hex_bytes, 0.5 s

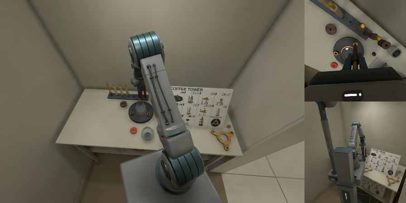R -84 672 639, 0 100 0, 82 0 57, 19. Base. Head -19 52. Camera 862, 0 79 62, 100 0 0

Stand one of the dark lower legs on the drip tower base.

7F580484B800800800FFF800800800800800
